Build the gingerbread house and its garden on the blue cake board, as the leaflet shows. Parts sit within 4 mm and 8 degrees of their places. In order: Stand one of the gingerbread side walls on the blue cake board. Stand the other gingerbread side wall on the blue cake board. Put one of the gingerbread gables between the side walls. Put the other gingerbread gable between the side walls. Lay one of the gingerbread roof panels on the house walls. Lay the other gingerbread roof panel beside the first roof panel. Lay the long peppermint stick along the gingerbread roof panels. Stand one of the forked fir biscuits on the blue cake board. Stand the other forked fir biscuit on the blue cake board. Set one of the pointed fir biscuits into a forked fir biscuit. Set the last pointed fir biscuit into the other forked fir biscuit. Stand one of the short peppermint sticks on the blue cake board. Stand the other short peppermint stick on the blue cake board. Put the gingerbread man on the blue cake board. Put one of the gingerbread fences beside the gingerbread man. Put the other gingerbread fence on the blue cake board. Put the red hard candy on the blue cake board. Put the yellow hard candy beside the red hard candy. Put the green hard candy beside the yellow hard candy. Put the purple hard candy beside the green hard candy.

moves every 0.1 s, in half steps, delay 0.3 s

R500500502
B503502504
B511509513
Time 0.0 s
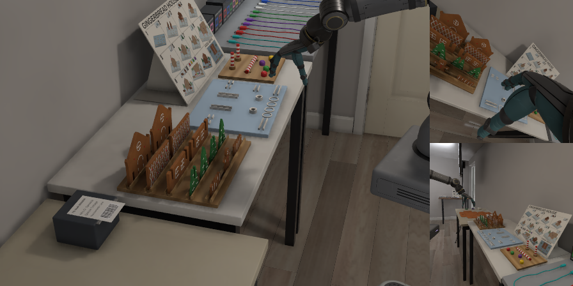C529 R546653621500600500418500557081t513490603i518589604m503590605e646592599

B523518525
B534527538
B542534548
B548540556
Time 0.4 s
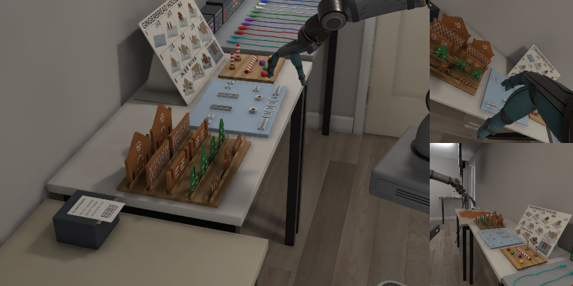C529 R543653619500600500416500555081t513490603i518589604m503590605e644592599

B552543560
B552543561
B549541558
B544537551
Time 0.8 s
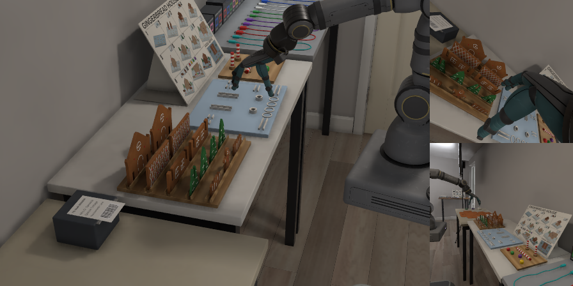C529 R518653600500600500410500543081t513490603i518589604m503590605e623592595

B537530542
B527521531
B515512518
hold
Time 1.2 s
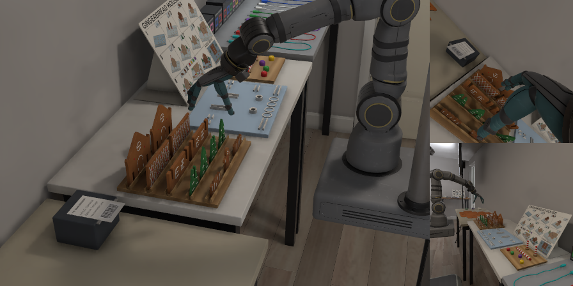C529 R494653576500600500404500529081t513490603i518589604m503590605e598592586

hold
hold
hold
hold
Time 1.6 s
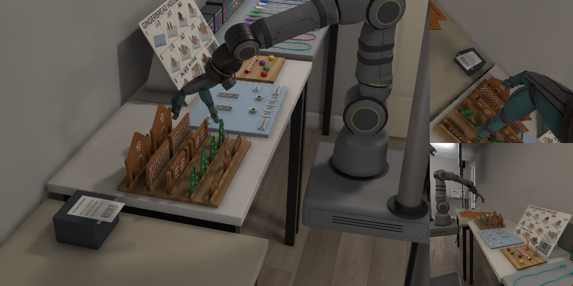C529 R488653568500600500403500525081t513490603i518589604m503590605e589592582

R500504502
R500518502e500518500
R500536502e500536500
R500550502e500552500
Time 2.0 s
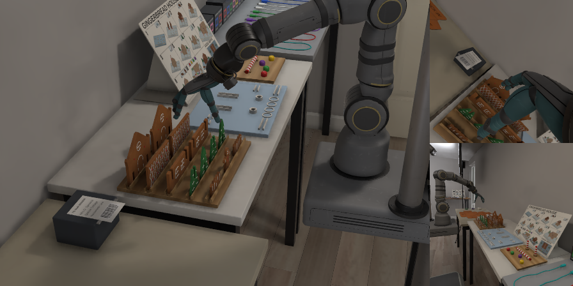C529 R488653568500600500403500525081t513490603i518589604m503590605e590592582

R500548502e500554500
R500538502e500542500
Re500524500
hold
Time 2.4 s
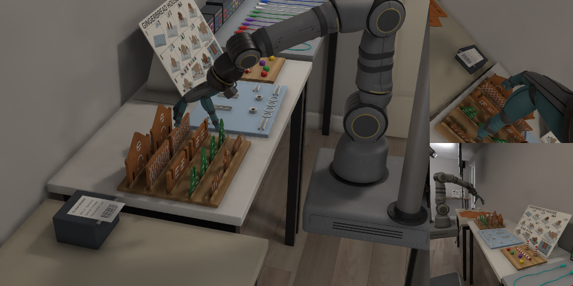C529 R488660568500600500403500525081t513490603i518589604m503590605e590597582

hold
hold
hold
R498498510t500503501i500497501m500497500
R498496522t500509501i500491501m500491500
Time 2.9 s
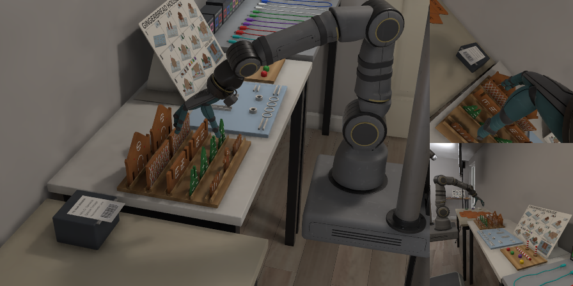C529 R488663568500600500403500525081t513490603i518589604m503590605e590603582

R496500546t500512501i500489501m500488500
R495510568t500512500i500488500m500488500
R493526594t500511500i500490500m500488500
R492536610t500511500i500489500m500488500
R492546620t500513500i500489500m500488500
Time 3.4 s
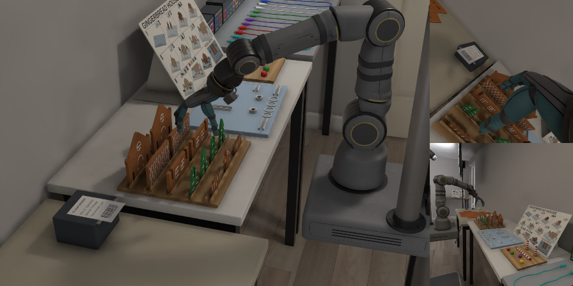C529 R488663571500600500403500525071t513498605i518580606m503582605e590602582

R494548625t500512500i500489500m500488500
R494550623t500510500i500489500m500489500
R493550618t500505500i500494500m500495500
R493548604t500503500i500495500m500496500
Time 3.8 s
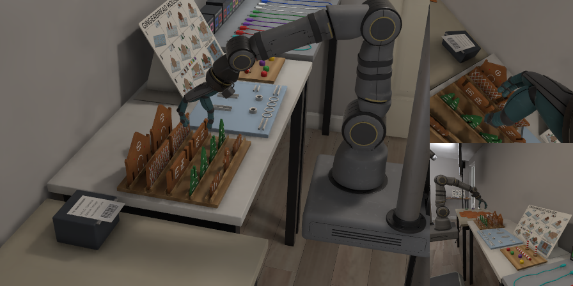C529 R487668589500600500403500525043t513511605i518567606m503567605e589602584

R495546592t500500499m500499500
R495544578t501508498i500493498m500496499
R497542568t500502500i500499500m500499500
R496538546t500505499i500497499m500498499
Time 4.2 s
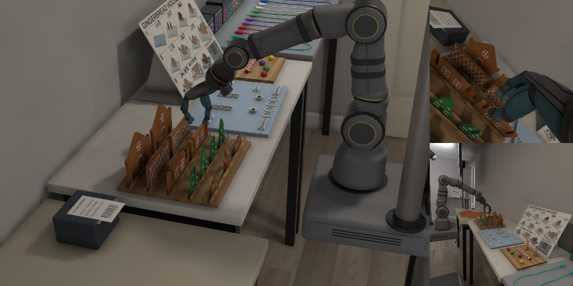C529 R486677609500600500403500525025t513520605i518557606m504557605e583603587

R500532524500502500500t499499501i500503501m500501501
R501520508m500501500
hold
Rt500499500i500501500
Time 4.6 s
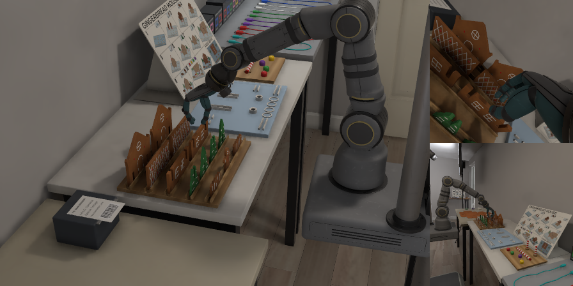C529 R485685621500600500403500525018t513524604i518553605m504555605e577604591

hold
hold
R498510502
R498522502
R500542500500498500500
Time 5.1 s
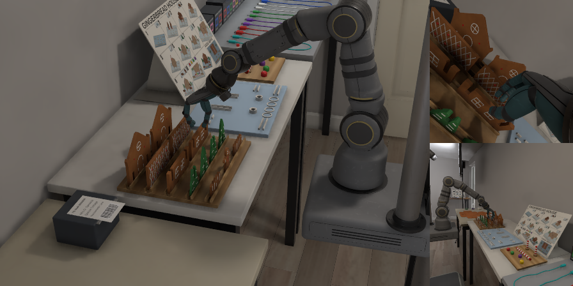C529 R485687622500600500403500526020t512523604i518555605m504556605e575604591

R500552500t500503500i500497500m500498500
R500550500t500505500i500494500m500495500
R500538502
Rt500504500i500494500m500495500
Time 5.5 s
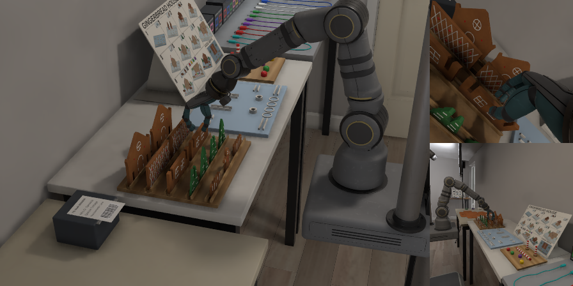C529 R485692622500600500403500525020t512523604i518555605m503556605e574605592

R500508502t500504500i500494500m500495500
Rt500504500i500494500m500495500
R500500500t500502500i500494500m500495500
Rt500499500i500499499m500495500
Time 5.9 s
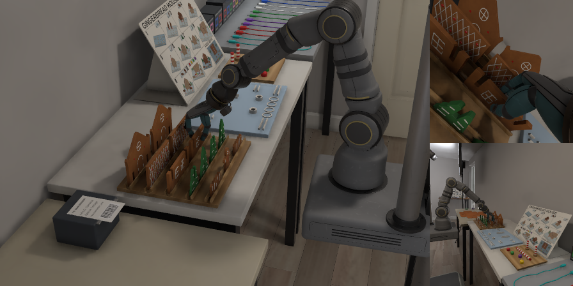C529 R485698622500600500403500525009t513528604i518549606m504550605e570606594

Rt500503500i500496499m500499500
R500490500t501508498i499494498m500500499
R500478502t501511497i499493498
R503458507500504500500t501511497m500498499
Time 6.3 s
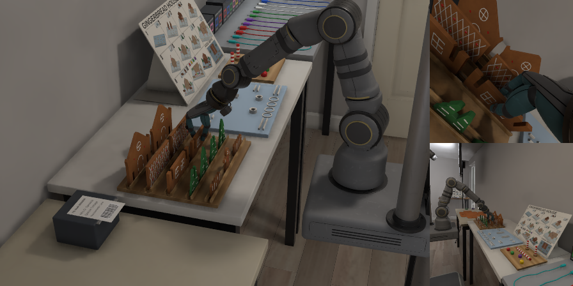C529 R485698622500600500403500525006t512527605i518546606m503545606e570606594

R507448517500510500500t501510497i500492497m500497499
R518448537500522500500t501509497
R529458559500532500500
R536474575500542500500
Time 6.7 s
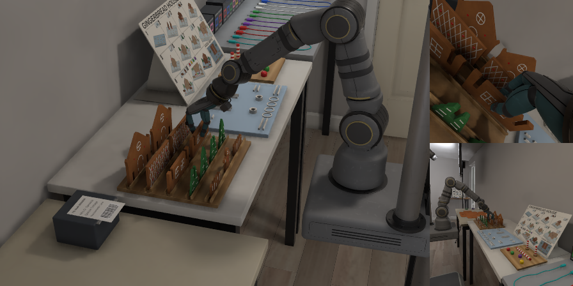C529 R486694623500600500403500526004t512530605i518546606m503547605e572605593

R539484582500546500500
R541494582500546498500
R543496582500546498500
R541500584502546500500
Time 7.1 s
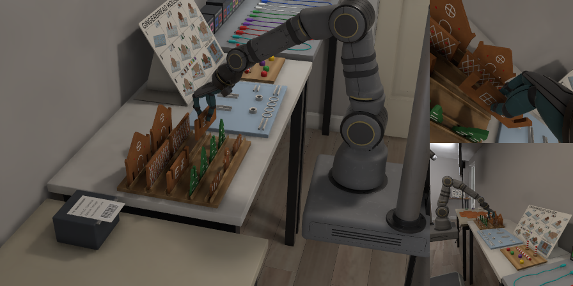C529 R491687633500600500410500544004t512529605i519545606m503546605e577604591

R539500583502548500500
R535502585502548500500
R531502584500548500500
R526504587500546500500
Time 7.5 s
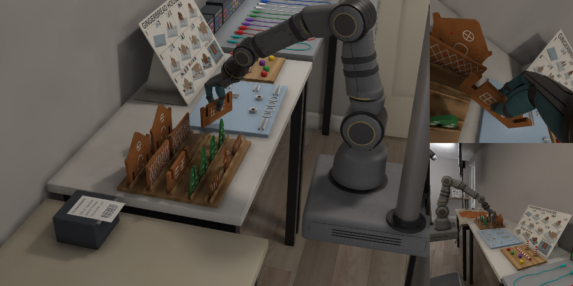C529 R498686647500600500426500567004t512529605i519545606m503546605e577604592

R520502588500546500500
R514502589502546500500
R509502591502546500500
R505504590502546500500
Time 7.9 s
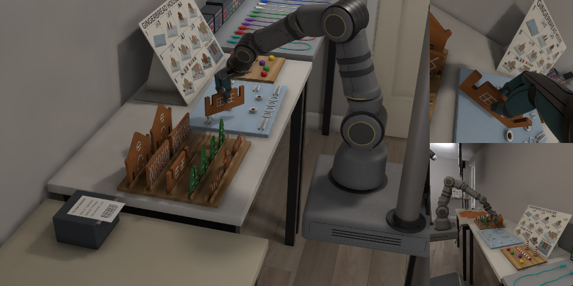C529 R503687662500600500448500586004t512529605i519545606m503546605e573605594

R503504592500546500500
R499504591500546500500
R499506591500546500500
R500508587502544500500
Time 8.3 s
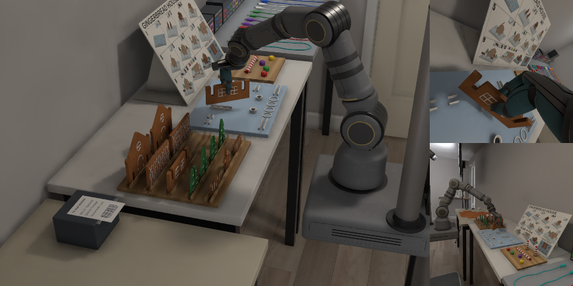C529 R505687678500600500474500597004t512529605i519545606m503546605e564609598

R501510581502542500500
R500512573502536500500
R499516565502532500500
R499520544500522500500
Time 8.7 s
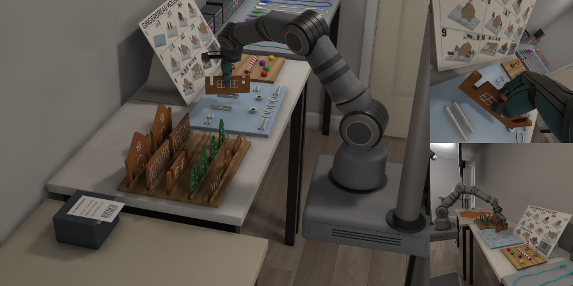C529 R505688693500600500502500600004t512529605i519545606m503546605e553617606

R500522524
R501516508500504500500
hold
hold
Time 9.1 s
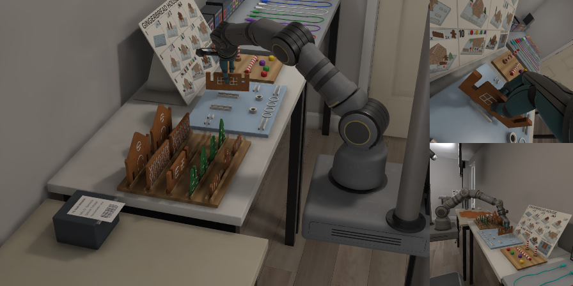C529 R505691704500600500520500598004t512529605i519545606m503546605e546627613

hold
R500500500502502500500t503510497m500496498
R500500500500506500500
R500502500500512498500
R500502502500516498500
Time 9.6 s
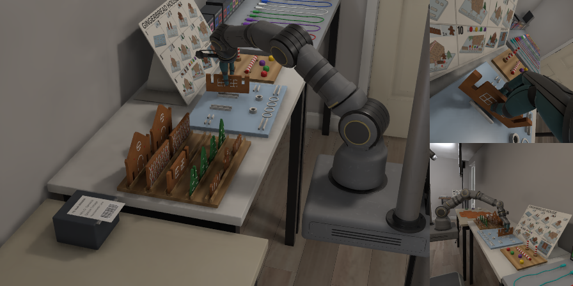C529 R505693704500600500521500598004t512529605i519545606m503546605e546628614

R500504502500516498500
R500508500500512500500
R500510500
R500514500
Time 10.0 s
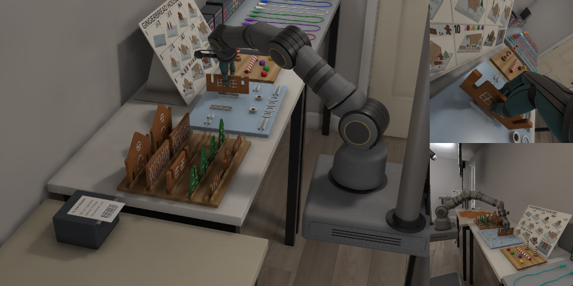C529 R505693704501600501526499597004t513529605i519545606m503546605e544630615

R500516500
R500516500
R500510500
hold
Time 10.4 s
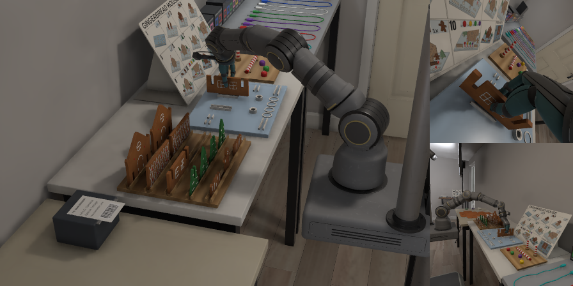C529 R505695704501600501531499595004t513529605i519545606m503546605e543632615

hold
hold
R500500500t501505499i499497499m500498499
Rt500501500i500499500m500499500
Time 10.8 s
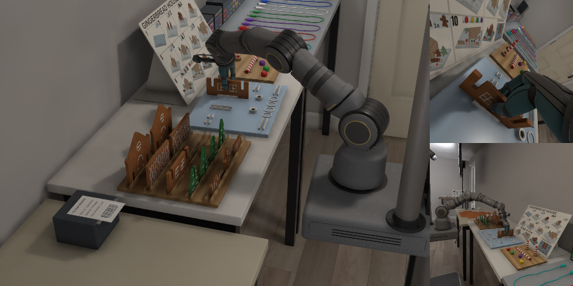C529 R505697704501600501531499595004t513529605i519545606m503546605e543632615

Rt500499500i500501500m500501500
Rt500499500i500502500m500502500
Rt500498500i500502500m500503500
Rt500497500i500503500m500503500
Rt500496500i500507500m500505500
Rt500499499i499506499
Rt500501499i499504499
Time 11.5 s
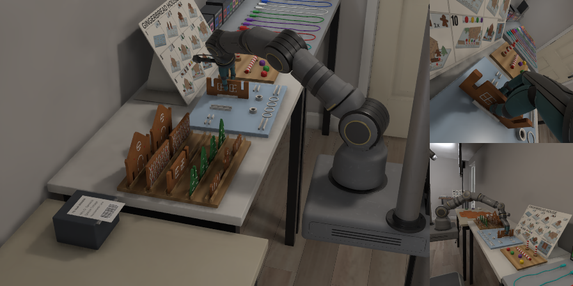C529 R505697704501600501531499595009t513526605i519547606m503548605e543632615

hold
R500494500t500498500i500503500m501503500
R500484500
R500466500
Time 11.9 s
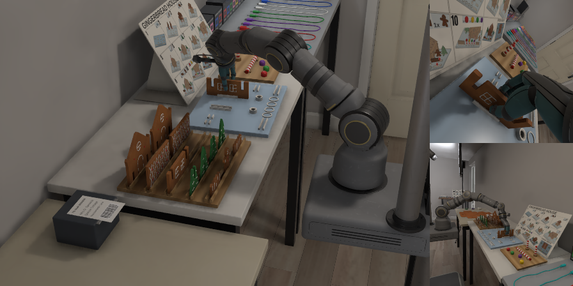C529 R505697704501600501531499595015t513525604i518553605m503553605e543633615

R500448500m500501500
R498436488500496500500
R492434464500488500500
R483444432500474500500
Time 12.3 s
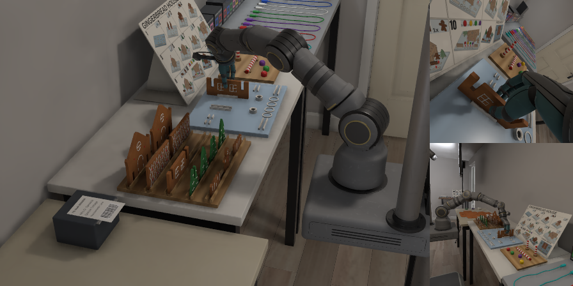C529 R505694704501600501531499595020t512523604i518555605m504555605e543632615

R475460407500464500500
R472476390500458498500
R471486384500454498500
R469492381498454500500
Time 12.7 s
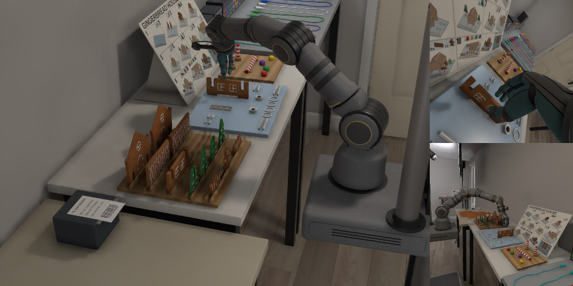C529 R503683697501600501522499598020t512523604i518555605m504556605e546625611

R469494381498454500500
R469496381498454500500
R469498381498454500500
R471500384498454500500
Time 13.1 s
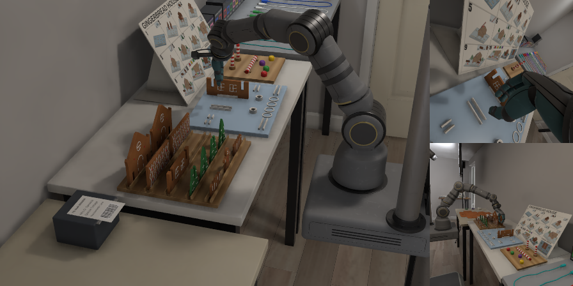C529 R498681677501600501495499600020t512523604i518555605m504556605e554614598

R471500384498454500500
R469502383498454500500
R469502383498454500500
R469502383498454500500
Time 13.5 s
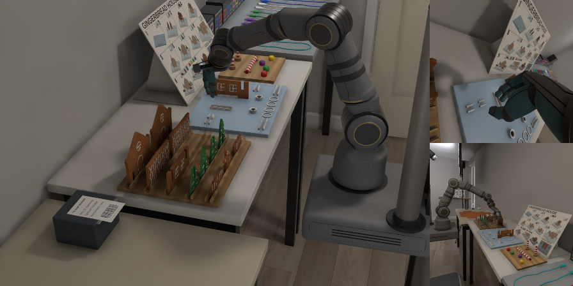C529 R493681656500600501467499594020t512523604i518555605m504556605e564608591

R471502384498454500500
R469504383498454500500
R471506384500454500500
R470504388500456500500
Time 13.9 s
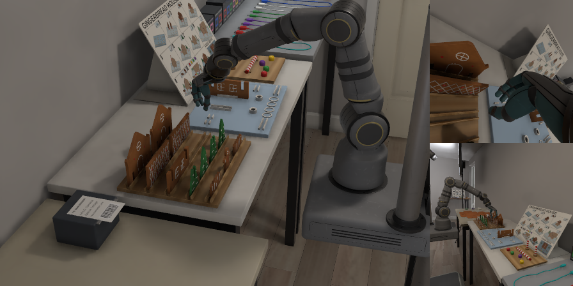C529 R487681635500600501442499582020t512523604i518555605m504556605e571605588

R473506392500458500500
R474504402498462500500
R475506409498464500500
R476506415498466500500
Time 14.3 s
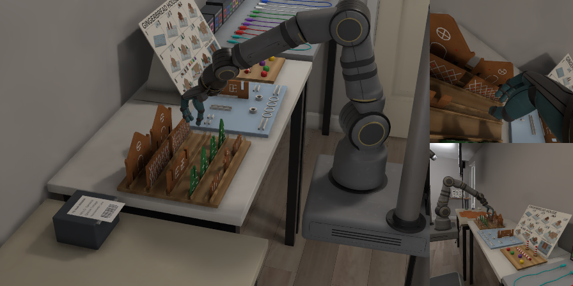C529 R482682615500600502422499563020t512523604i518555605m504556605e575604586

R478508415498466500500
R479510417498466500500
R481512422498468500500
R484516439500476500500
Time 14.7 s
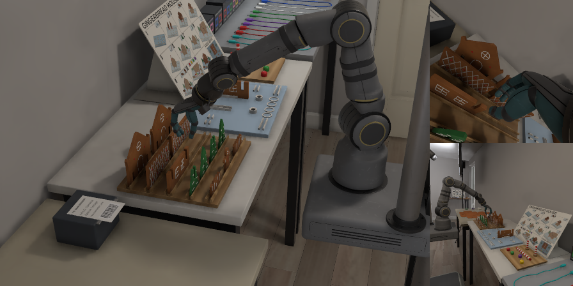C529 R478683599500600501410500544020t512523604i518555605m504556605e574604585

R488520460500484502500
R495518483
R499512496
hold
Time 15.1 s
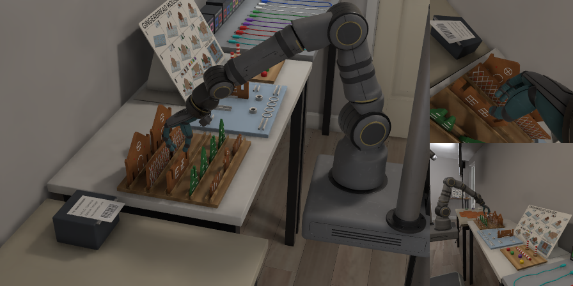C529 R474685586500600501404500528020t512523604i518555605m504556605e572605583

hold
hold
hold
hold
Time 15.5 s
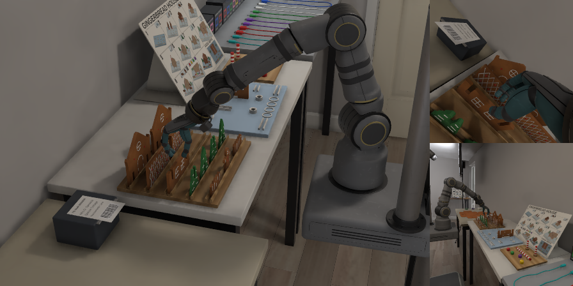C529 R474687584499600501403499526020t512523604i518555605m504556605e570605583

R500498502
R499498504
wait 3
R498506500498500498500
R498514500
R498528500
R500538500t500502500i500498500m500498500
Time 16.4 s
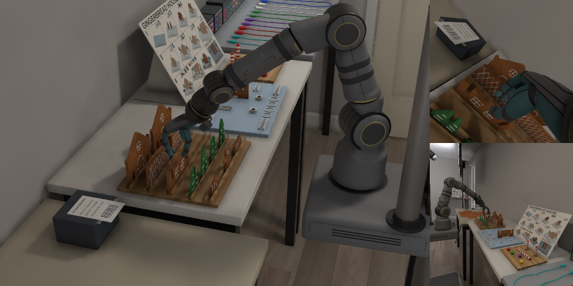C529 R474687584499600501403499526020t512523604i518555605m504556605e570605583

R500542500t501504499i500497499m500498499
R500540502500498500500t500502500i500498500m500498500
R500532502t500504500i500496500m500495500
R500524502
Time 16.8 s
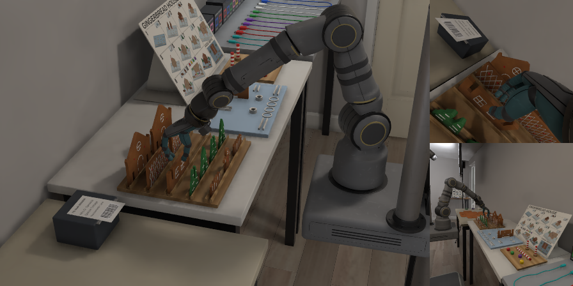C529 R474691584500600500403500526019t512523604i518555605m504555605e568606582

Rt500504500i500495500m500495500
Rt500504500i500495500m500495500
R500500502t500504500i500495500m500495500
Rt500501500i500495500m500495500
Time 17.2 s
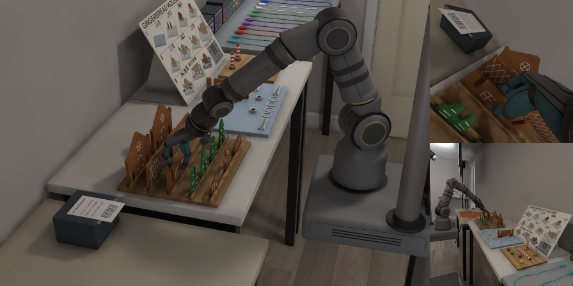C529 R474697584500600500403500525011t513527604i518551605m504551605e565607581

Rt500503499i500498499m500499499
R500498502t501508497i499496498m500499498
R500490502i499497498
R500478502t500508498i499495499m500497499
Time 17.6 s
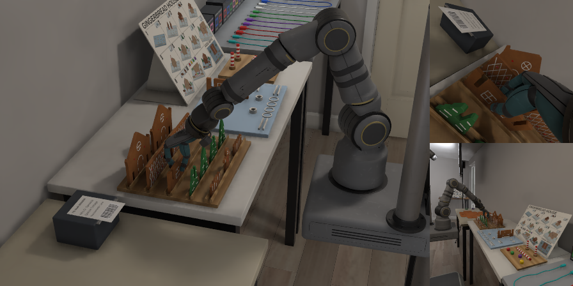C529 R474698584500600500403500525005t513529605i518547606m504546606e565607581

R500458502i500495498
R503440507498504500500
R506422527500512500500
R512412549500522500500
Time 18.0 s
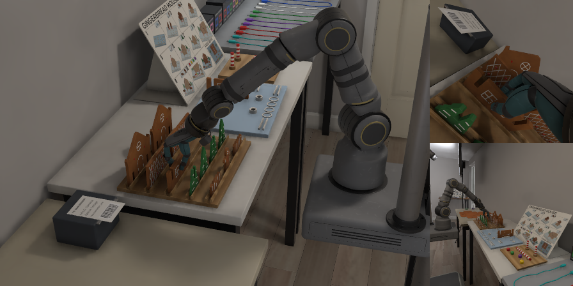C529 R474697584500600500403500525004t513530604i517547606m503547605e566607582

R518420576500532500500
R523436591500540500500
R526458602500544500500
R525472604500546498500
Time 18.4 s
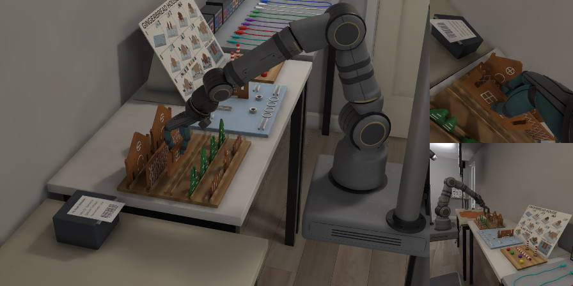C529 R475685588500600500405500530004t513530605i518547605m503547606e572605584

R525482606500546498500
R525488604500546498500
R525492604500546500500
R527498604502546500500
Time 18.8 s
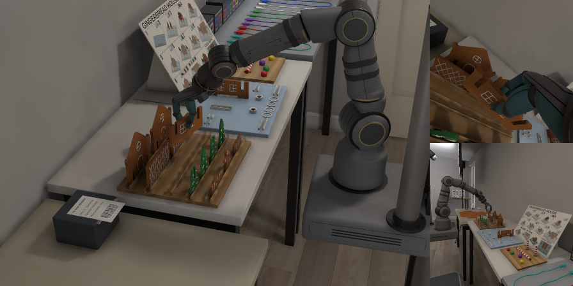C529 R479676604500600499415500553004t513530605i518547605m503547606e577604586

R525500604502546500500
R525504604502546500500
R525504604500544500500
R525506604500544498500
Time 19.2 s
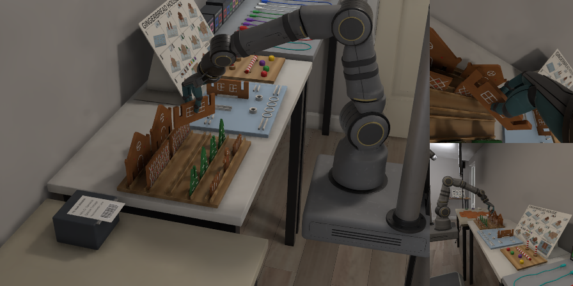C529 R484674622500600499433501575004t513530605i518547605m503547606e576604587

R525508604500544498500
R525512604500546500500
R526514602502544500500
R524514597502544500500
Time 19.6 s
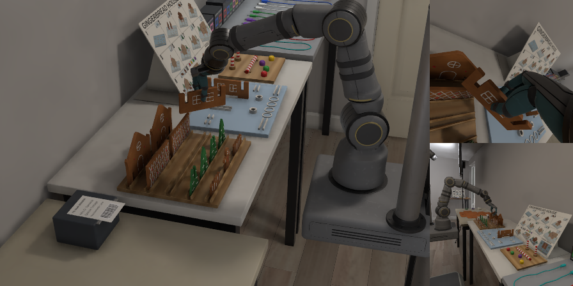C529 R488675640500600499456501590004t513530605i518547605m503547606e571605589

R522516589502540500500
R521518581500536500500
R518522574500532500500
R519524570500530500500
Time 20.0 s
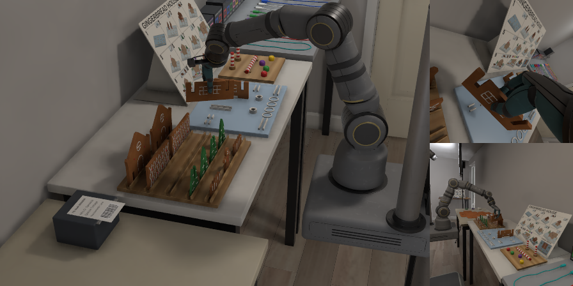C529 R493677658500600499482501598004t513530605i518547605m503547606e563608592

R517530568502530500500
R516536563502528500500
R513546555502524500500
R509554542500518500500
